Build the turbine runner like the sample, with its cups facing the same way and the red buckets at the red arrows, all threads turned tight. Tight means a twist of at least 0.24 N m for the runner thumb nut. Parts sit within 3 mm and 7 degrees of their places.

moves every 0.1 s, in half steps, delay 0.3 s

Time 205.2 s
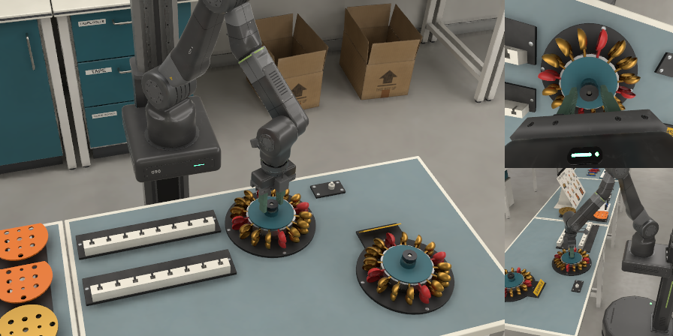C541 R521816581500600500565500576044e489685630

R497498501500406500500
R497498501500432500500
R497500501500464500500
R497500501500488500500
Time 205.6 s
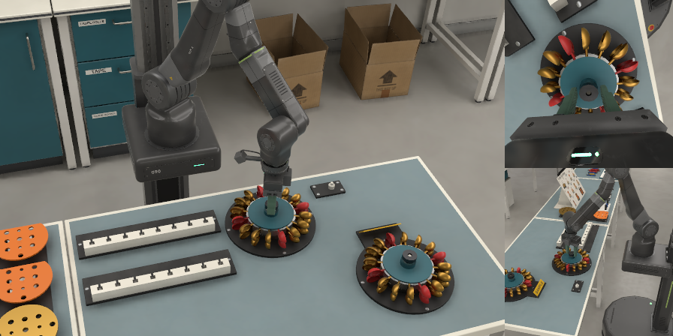C541 R521815581500600500491500600044e489685630

hold
hold
R499498502500500500460
R500498500500500500460
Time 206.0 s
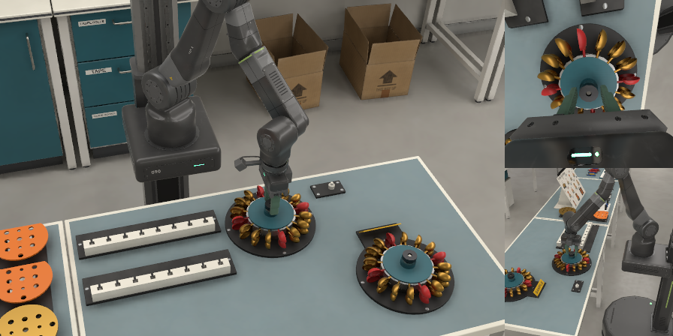C541 R521816581500600500475500597044e489685630

R500498500498500499460
R497498501499500497461
hold
R497498501500500500500
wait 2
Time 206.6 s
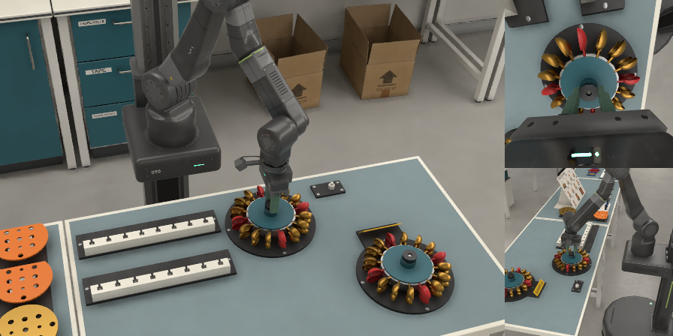C541 R521815581500600500475500597033e489685630

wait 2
R497498501500520500500
R497498501500546500500
R497498501500576500500
R497498501500598500500
R497498501500608500500
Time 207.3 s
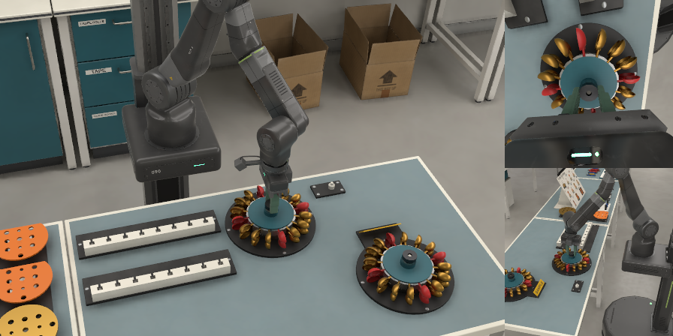C541 R521815581500600500485500599033e489685630

R497498501500610500500
R497498501500612500500
R497498501500612500500
R497498501500612500500
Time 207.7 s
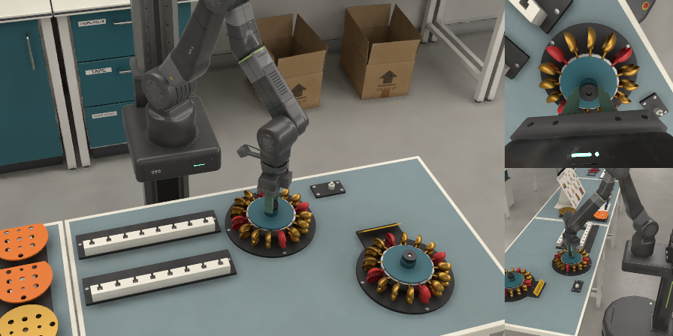C541 R521816581500600500553500585033e489685630

R497498501500610500500
R497500501500610500500
R497500501500612500500
R497500501500612500500
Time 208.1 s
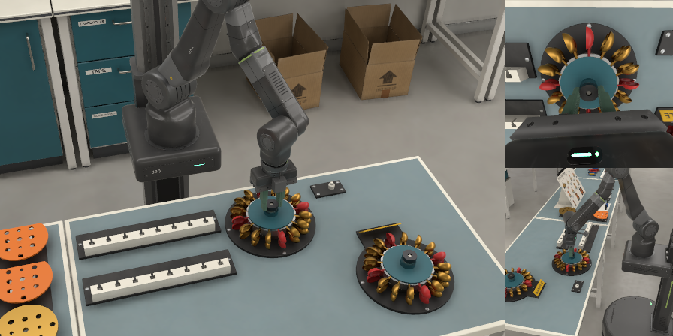C541 R521816581500600500598500519033e489685630

R497500501500606500500
R497498501500582500500
R497498501500556500500
R497498501500542500500
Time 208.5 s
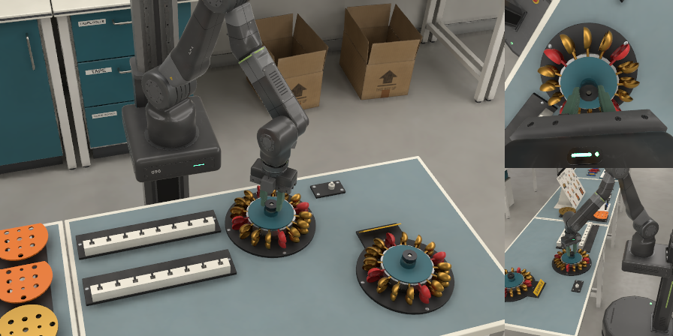C541 R521816581500600500581500441033e489685630

R497498501500538500500
R497498501500538500500
R497498501500538500500
R497498501500524500500
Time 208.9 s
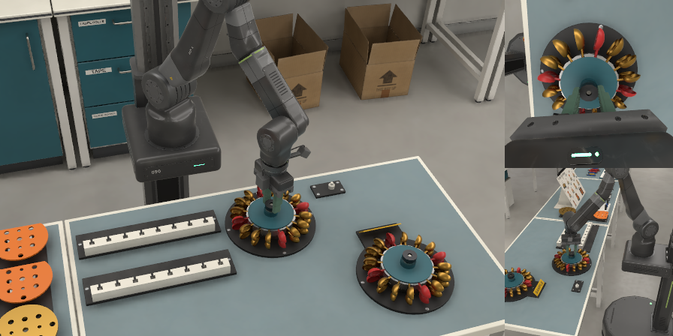C541 R521816581500600500550500414033e489685630

R497498501500510500500
hold
hold
R497498501500504500527
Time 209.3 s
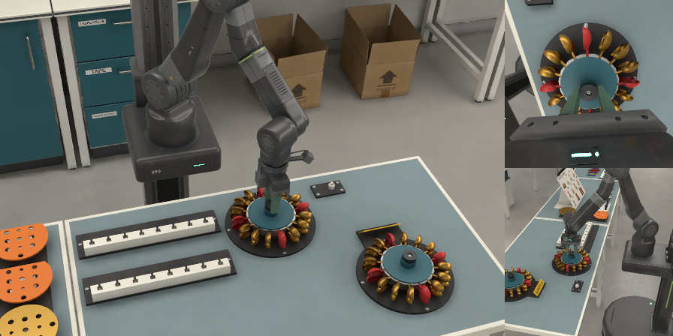C541 R521816580500600500533500406033e489685630

hold
hold
hold
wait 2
R499492502
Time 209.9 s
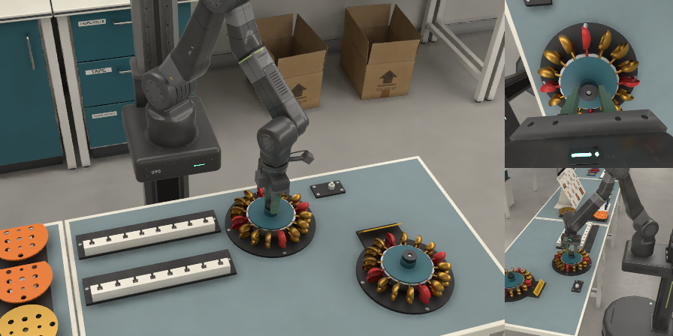C541 R521816580500600500532500405057e489685630

R499480502
R497454501
R497426501
R497408501
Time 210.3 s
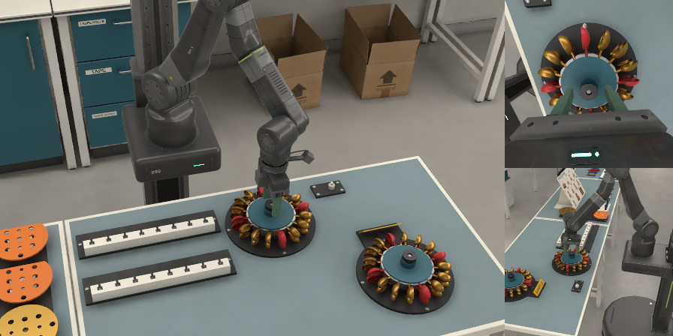C541 R521814581500600500531500405060e488685631

R499404502
R499418502
R497442501
R497468501
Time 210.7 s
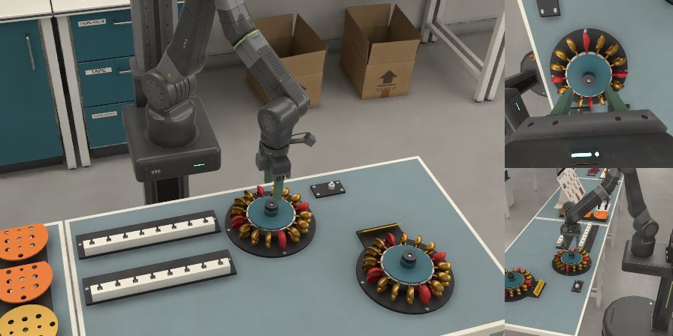C541 R521796580500600500531500405060e479679638

hold
hold
hold
hold
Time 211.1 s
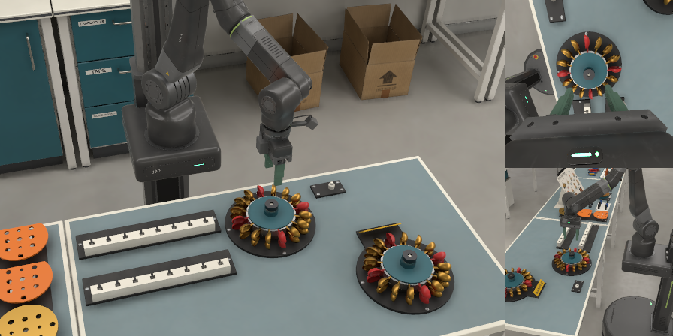C541 R521788581500600500531500405060e475677642

hold
hold
hold
hold
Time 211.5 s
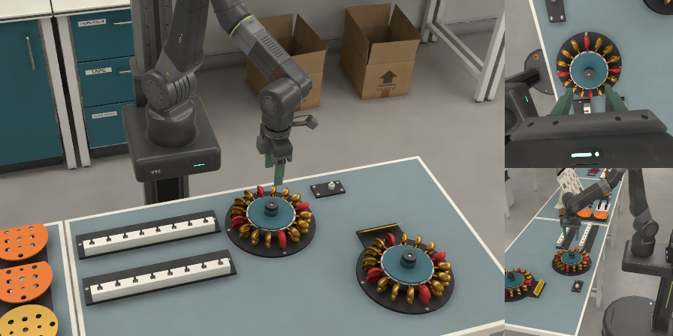C541 R521788581500600500531500405060e475677642

hold
hold
hold
hold
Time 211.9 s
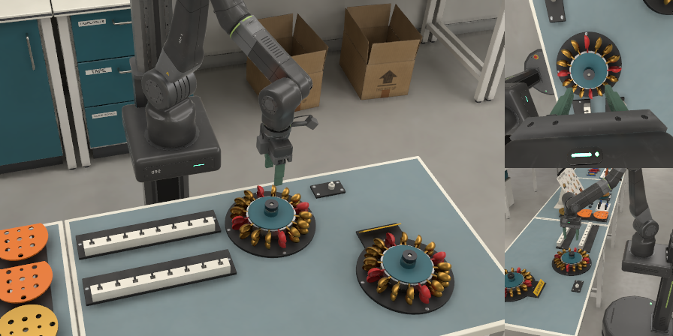C541 R521788581500600500531500405060e475677642

done
